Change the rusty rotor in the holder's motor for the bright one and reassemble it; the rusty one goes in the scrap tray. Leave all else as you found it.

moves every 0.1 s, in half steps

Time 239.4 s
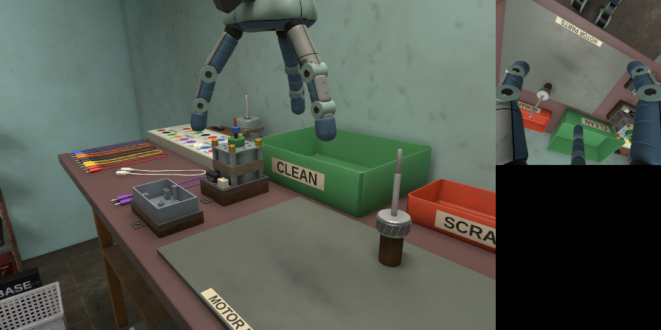C518 R508517348500600501447499585142t500418647i571541647m429541647e444427296

hold
R500502500
Re503492503
Re505482504
Re508474507
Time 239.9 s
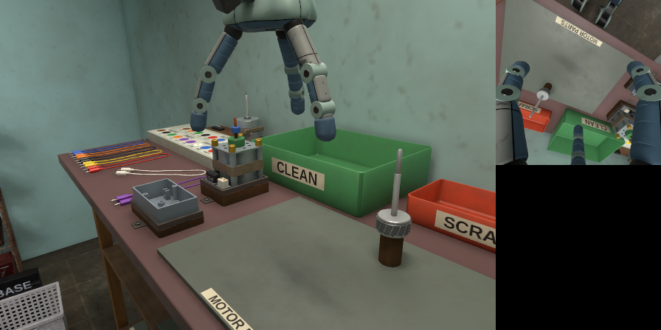C518 R508517348500600501447499585142t500418647i571541647m429541647e444425297

Re510470508
R500502500e511464510
Re513462511
Re515460512
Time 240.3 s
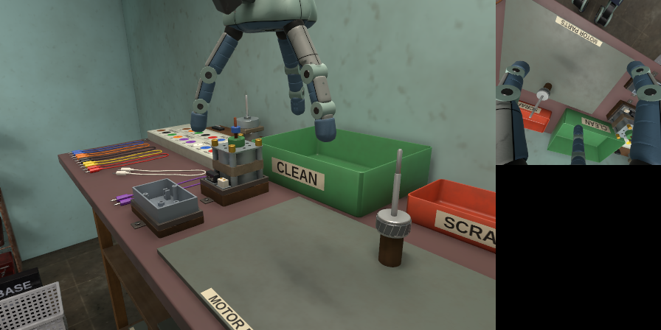C518 R508518348500600501447499585142t500418647i571541647m429541647e447418299

Re515462512
R500500500e513466511
Re512472508
R498498499
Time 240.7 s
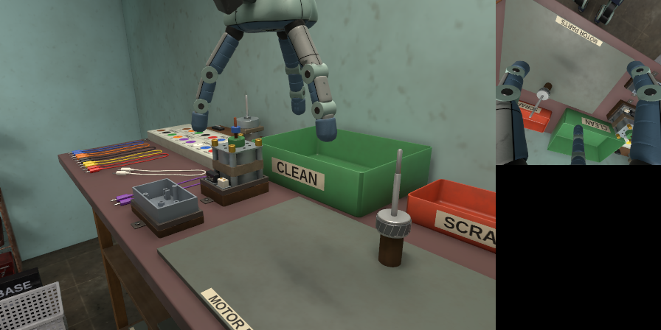C518 R508518348500600501447499585142t500418647i571541647m429541647e450411301

Re503488503
hold
hold
hold
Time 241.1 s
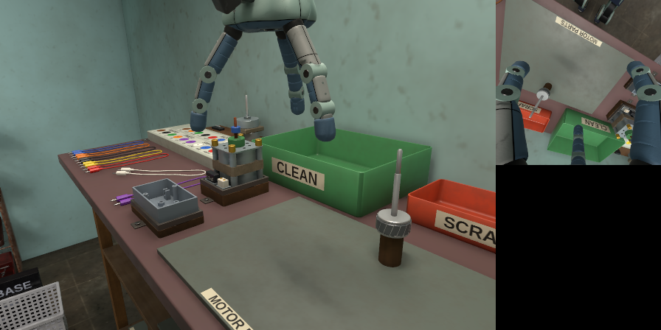C518 R508518348500600501447499585142t500418647i571541647m429541647e450409301

hold
hold
R504500512500514500500t500512500i490494500m510494500
R509502529498532499500
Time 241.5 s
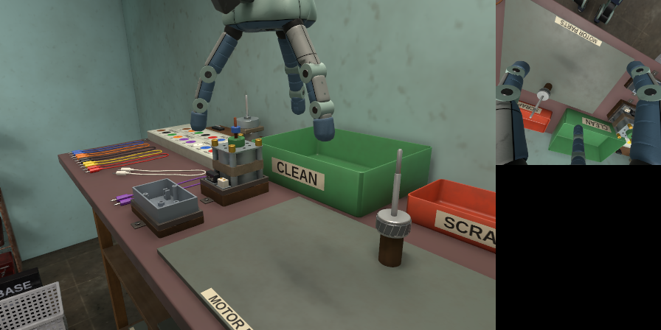C518 R508517349500600501450499587142t500420647i569540647m431540647e451409302

R516504550498558499500t500511500i491495500m509495500
R521504567500578500500t500507499i491495499m509495499
R525504579500594500500t500506500i491495500m509495500
R526506583501600498500t500505500i491495500m509495500
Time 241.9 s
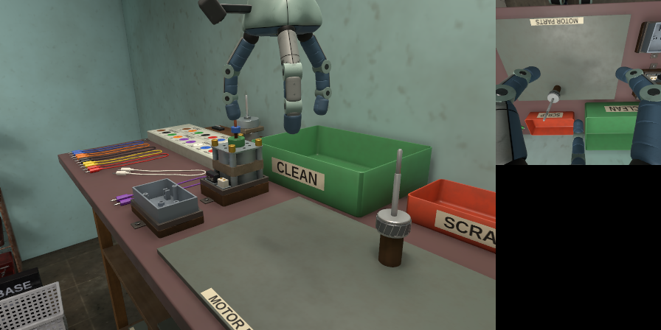C518 R512518362500600499502501600114t500434647i556532647m444532647e459412310

R526506588501602498500t500506500i490494500m510494500
R524506587503604499500t500507500i490494500m510494500
R526506588503606499500t500508500i490494500m510494500
R526506583501604498500t500508500i490494500m510494500
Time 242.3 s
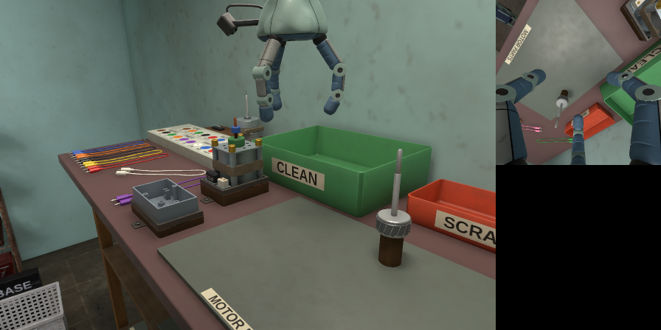C518 R518520381500600499571501570092t500442647i545526647m455526647e467418322

R524506581501598498500t500508500i490494500m510494500
R523506574501588498500t500508500i490494500m510494500
R517504555503566499500t500508500i489494500m511494500
R511502534503544499500t500511500i489494500m511494500
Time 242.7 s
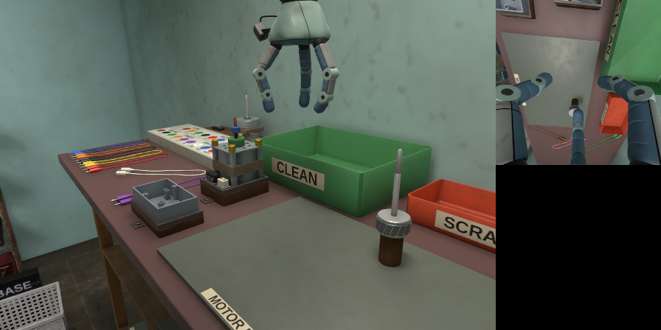C518 R522521397499600499599501514068t500451647i533519647m467519647e473426333

R505500517501522498500t500512500i489494500m511494500
Rt500512500i494496500m506496500
Rt500512500i495497500m505497500
Rt500513500i496498500m504498500
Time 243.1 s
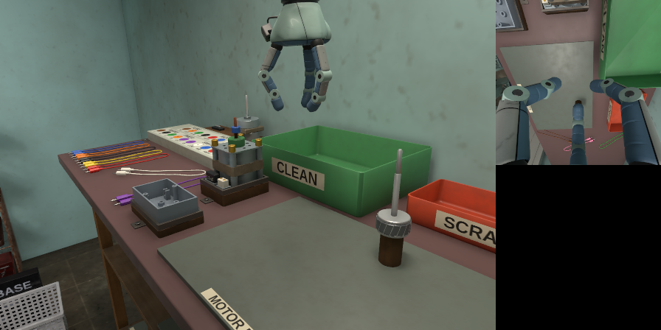C518 R523521399500600499600500504044t500466647i524514647m476513647e474427335

Rt500505498i492496497m508496497
Rt500518493i475486487m525486487
Rt500506498i492496497m508496497 B500504501
Rt500517494i483490490m517490490 B500510503
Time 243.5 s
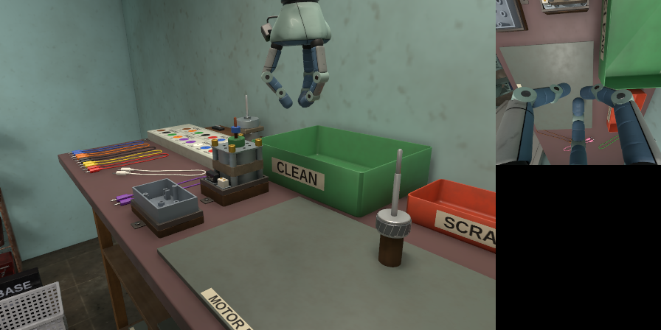C518 R523521399500600500600500504008t500481643i507504640m493504640e473427335

Rt500495504i514508506m486508506 B500517505
Ri513507506 B500523507
B500529508
B500532509
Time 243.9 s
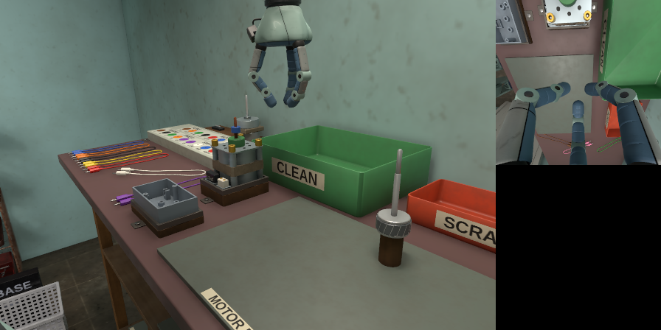C518 R516521408500600500600500506028t500477646i518510646m481511645e468427343

B500534509
B500534510
B500533510
B500532509
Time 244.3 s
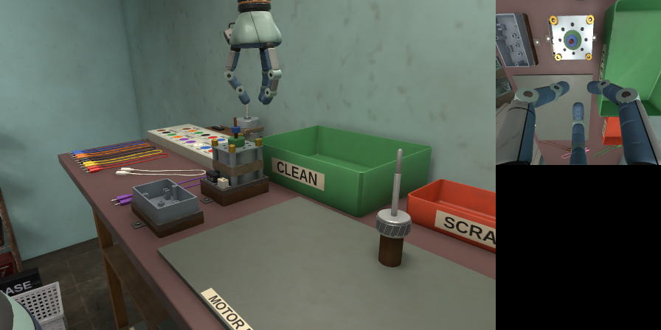C518 R504521423500600500600500509031t500476647i520512647m479512646e458427357

B500528508
B500523506
B500517505
B500511503
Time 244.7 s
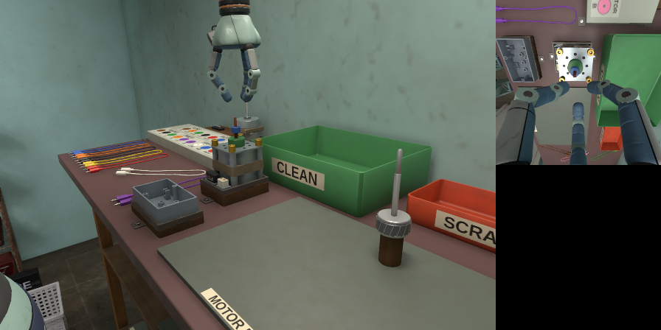C518 R496521434500600499599500511031t500476647i520512647m479512646e452427366

hold
hold
hold
hold
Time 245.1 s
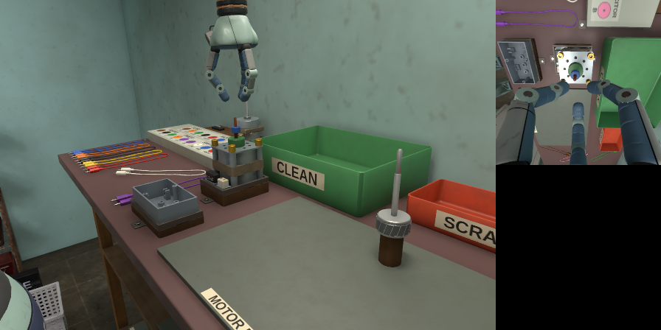C518 R495521434500600500599500511032t500476647i520512647m479512646e451427367

hold
hold
R494514499
R490532498
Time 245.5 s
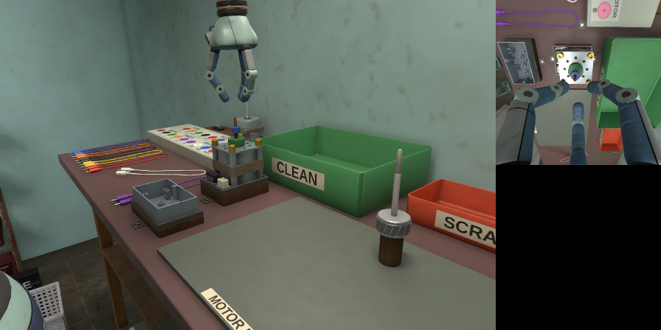C518 R495522434500600500599500511032t500476647i520512647m479512646e451427367

R489554500
R494566499t500505500i496498500m503498501
R496560498
R500542500t500505500i495498500m504498500
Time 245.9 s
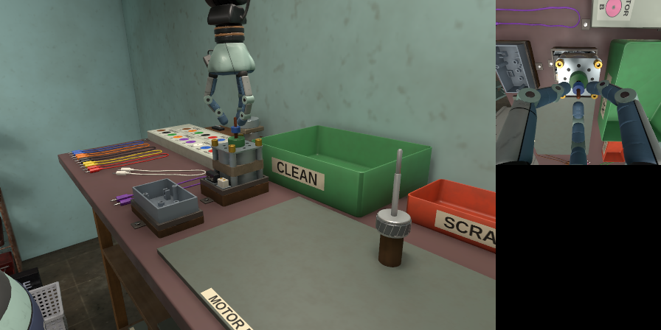C518 R493534434500600499599500511027t500480647i518510647m481511647e452430370

R500522500t500505500i495497500m505497500
Rt500505500i496497500m505497500
Rt500505500i495497500
Ri495497500
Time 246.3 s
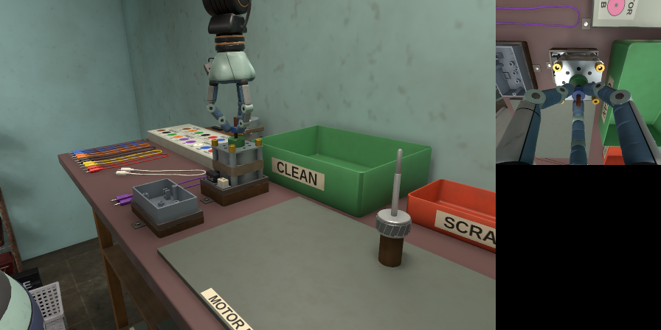C518 R493537434500600499599500511017t500485647i514508647m485509647e453431371

Rt500503499i496498498m504498498
Rt500506497i492495495m509495495
Rt500508496i490494494m511494494
Rt500506496i492495495m509495495
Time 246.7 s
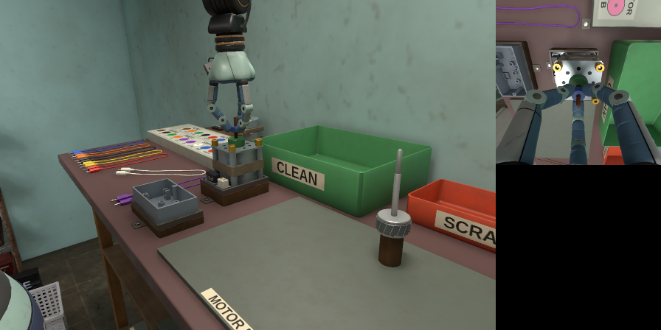C518 R493537434500600500599500511015t500486647i513508647m486508647e453431371

R500498500t500506497m508496496
R500488500
R500474500i493496496
R500462500
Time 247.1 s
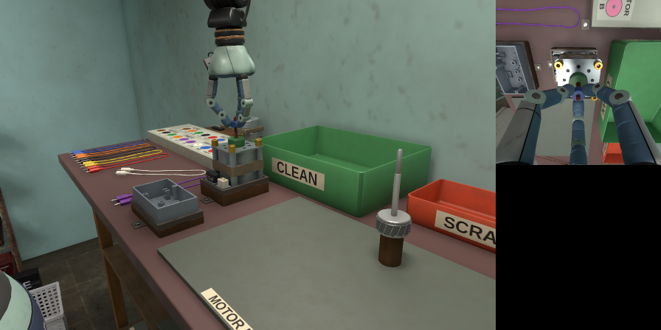C518 R493533434500600500599500511015t500485646i513507646m486508646e452430370

R500458496500502500500
R507470479500510500500
R515488456500518500500
R522518433500528500500
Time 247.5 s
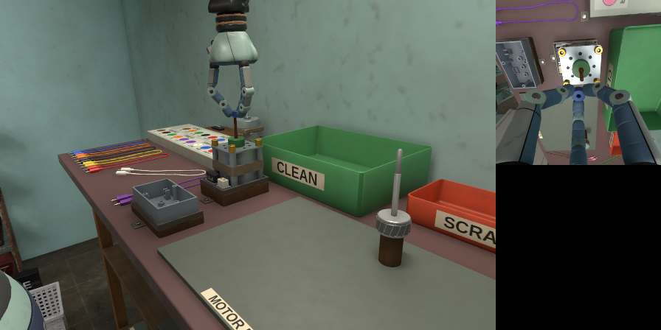C518 R495529428500600500600500502015t500485646i513507646m486508646e451426365

R527540418500534500500
R528550412500538500500i491495496m508494496
R528552412500538500500t500507497
R529552414500536500500i490495495m509494495
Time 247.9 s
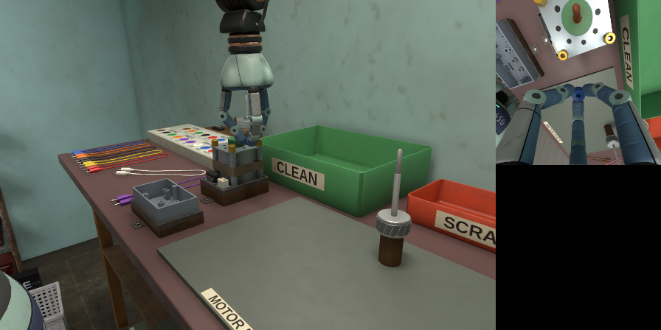C518 R502540409500600500596500474015t500485646i513507646m486508646e454424359

R529550414500536500500t500508496i490494495m510494495
R529550414498538499500i490494494m511494494
R527552414498536499500
R524562425498532499500t500508496
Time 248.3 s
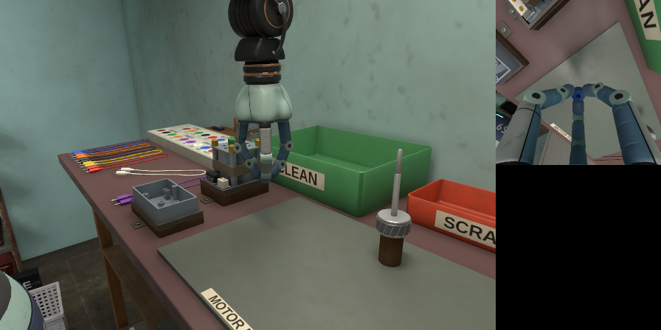C518 R508551390500600500586500449014t500485646i513507646m486508646e459425354

R519572441500526500500
R510574467500514500500
R503566488
R500548500
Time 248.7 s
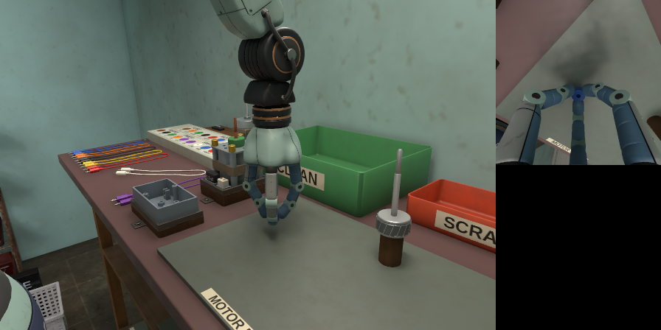C518 R510566384499600500581501441014t500485646i513507646m486508646e468431356

R500532500t500506497i492495496m508495496
R500514500t500502499i497498499m503498499
R500504500t500499500i501501500m499501500
Rt500497500i503502500m497502500
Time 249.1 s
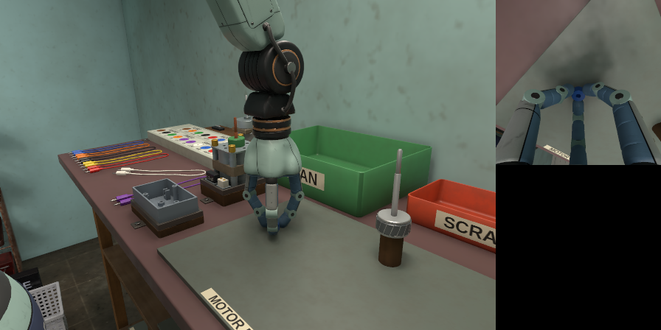C518 R510569384500600500581500441017t500484646i514508647m485509647e470434358

Rt500495500i504503500m496503500
Rt500492500i507504500m493504500
Rt500494500m496503500
Ri504502500
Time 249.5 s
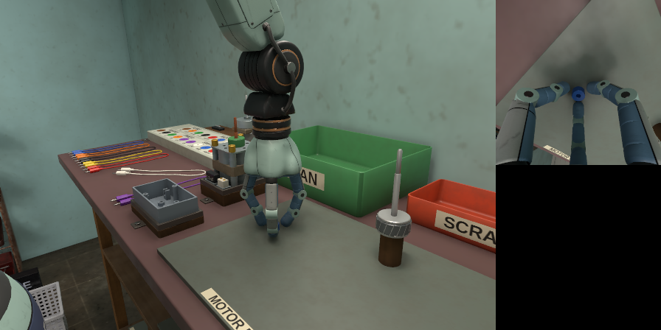C518 R510569384500600500581500441031t500477646i520512646m479512647e470434358

hold
hold
R500482500t500501500m500499500
R500462500t500503499i495498498m504497498
R500434500t500503500i497499500m502498500
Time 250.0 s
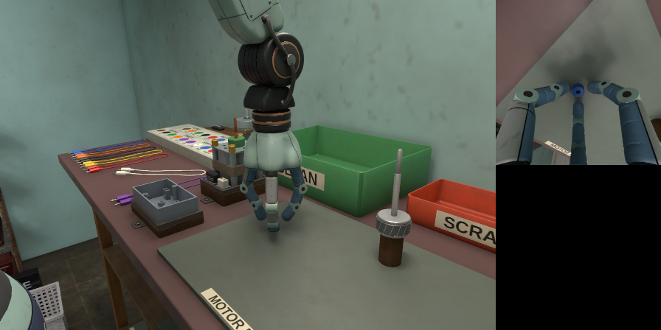C518 R510565384500600500581500441030t500477646i520512646m480512646e468432356

R500412500t500502499i496498499m504498499
R498398504500502500500t500501501i500500501m500500501
R499396513498504499500t500502499i498498499m503499499
R492416544494514499500t500498501i501500501m499501501
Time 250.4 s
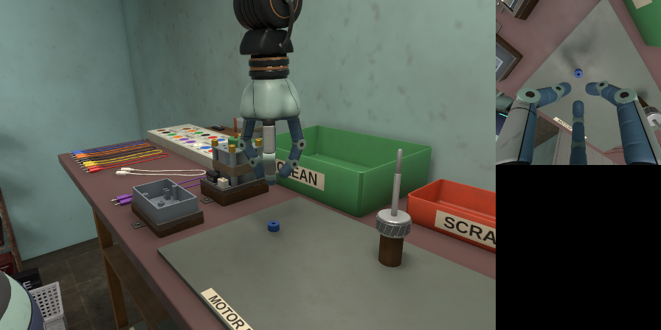C518 R510544385500600500580500440025t500480646i518510646m482510646e457422350

R485440579490524502500t500499501
R483462599488530502500t500499501
R482472606487534501500
R480476607487534499500
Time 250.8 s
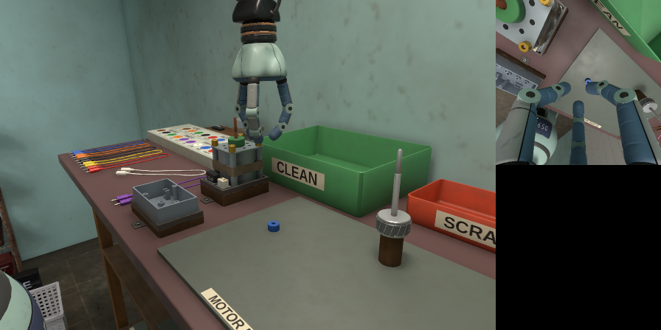C518 R506534404499600491565494425026t500479647i518510647m482511647e455424358

R480476607488532497500
R481476609488534497500
R481476608488534497500
R480476607489534495500
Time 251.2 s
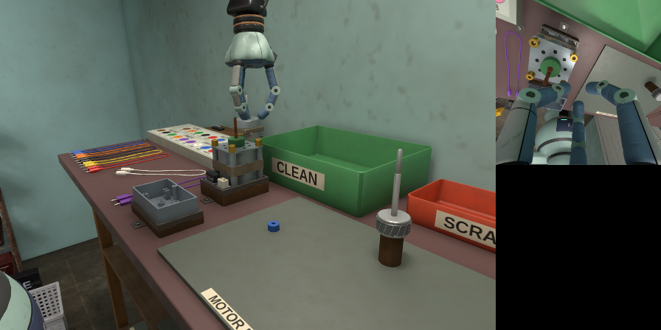C518 R501528427497598482545485412026t500479647i518510647m482511647e457434373

R480478607489534495500
R480490600489532495500
R481508588489528495500
R486542546493518495500
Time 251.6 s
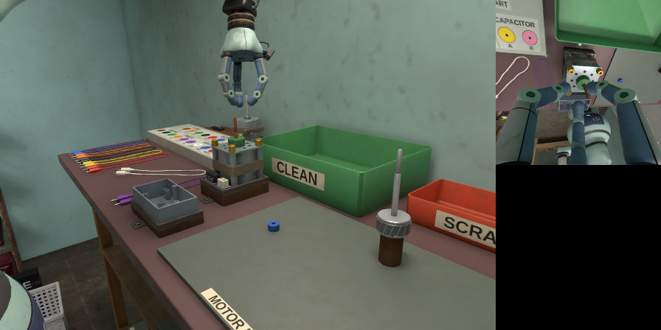C518 R497526449495597474523476406026t500479647i518510647m482511647e458453390

R495568502
R498564484
R499544487
R499524493500500500500
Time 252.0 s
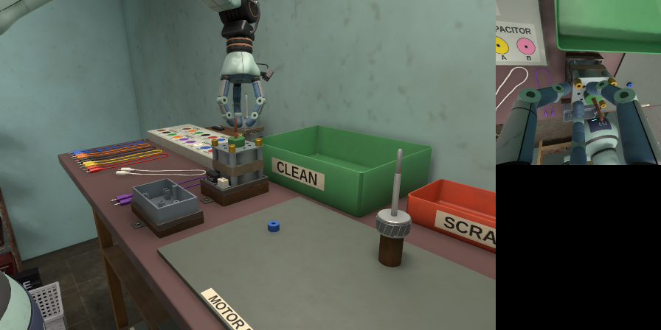C518 R496538448496596474520475405026t500479647i518510647m482511647e458455391

R501508498
hold
hold
R499512497500514496500
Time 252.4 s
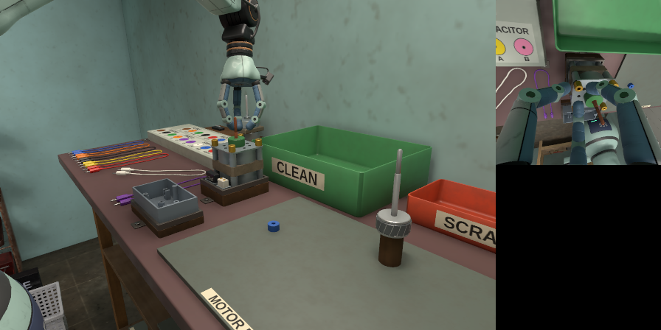C518 R496540448496596473519475405026t500479647i518510647m482511647e458455391

R499522493500530491500t500506500i495497500m504497500
R499522493502542490500
R499516493507546488500t500506500m505497500
R500510496510544487500t500506500i495497500m505497500
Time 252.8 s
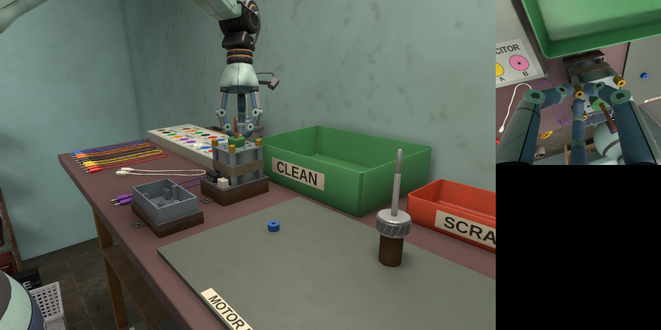C518 R495544446496597476490476403017t500484647i514508647m485508647e458453390

R499504497512540488500t500506500i495497500m505497500
R499500497509524493500t500506500i495497500m505497500
Rt500500499i499500499m505497499
Rt500505497i495498497m504498497
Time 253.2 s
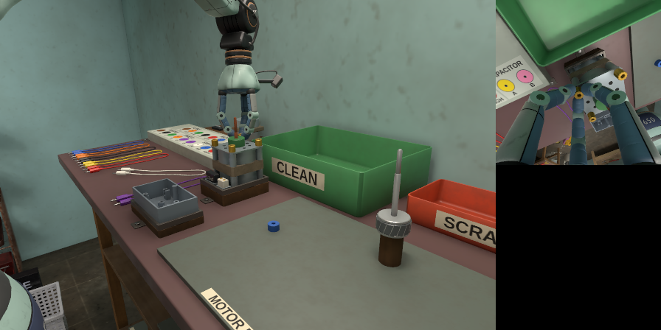C518 R495544446497599483471483406011t500487648i512506648m489506648e458449387

Rt500509496i490495495m508496495
R500500500499492502500t500510496i489495495m509495495
R500500500500452509500i489495495
R500500500502408516500t500510495i489494494m510494494
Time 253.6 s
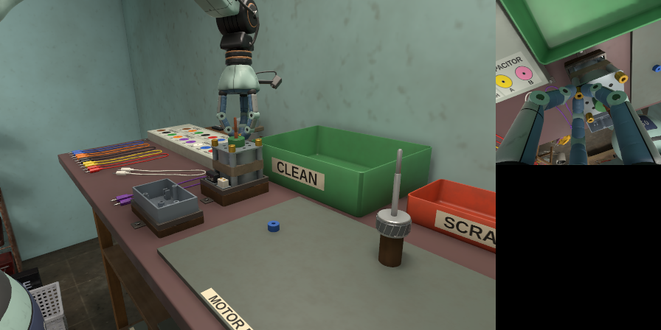C518 R496544446497598483485483403009t500488647i511507647m489506647e458449387

R498500499502388520500t500510495i488492493m512494493
R498500499504384521500t500511494i488491492m514494492
R500500500504386521500i488490492m514495492
R500500500504382521500m514496493
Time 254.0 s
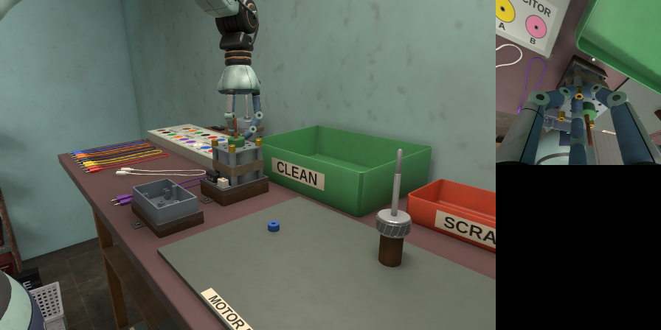C518 R495544446497599483566489426008t500489647i510508647m488504647e458449387

R500498500502384520500i489489493
R500498500502384520500
R500500500501386522500i490489493m515497492
R500500500503382523500
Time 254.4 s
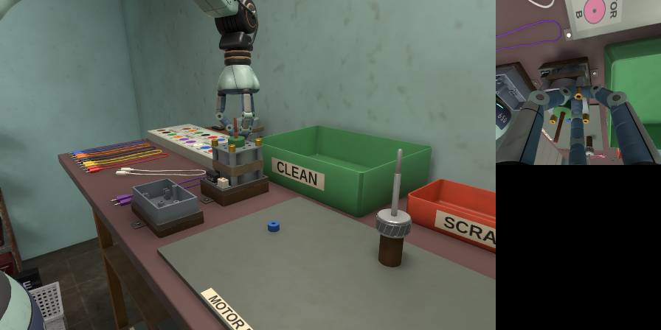C518 R495544446498598483600503502008t500489647i510507646m488504647e458449387

R500500500503382523500
R500500500502386520500
R500500500502384520500i491489494m516498493
R500498500504384521500
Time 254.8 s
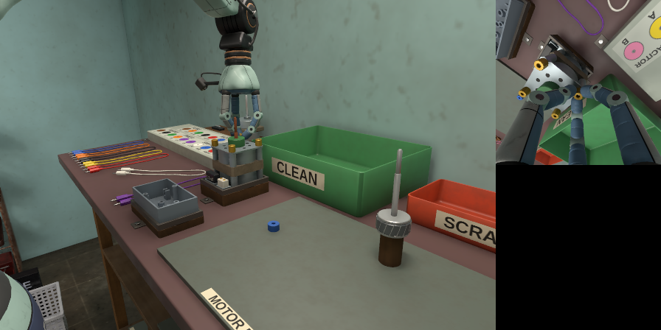C518 R495544446498599483562515577008t500488647i510506646m488504646e458449387

R500500500503382523500
R499500502502386520500
R499500502502384520500
R499500502502382520500i487495493m512494493
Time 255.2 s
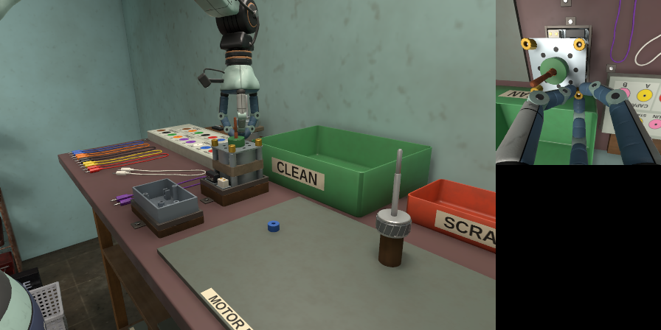C518 R496544446497599483478516596008t500488647i513503647m491507646e458449387

R497500501501384522500
R498500499501384522500t500512494i485496493m510493494
R498500499502384520500
R498500499504382521500
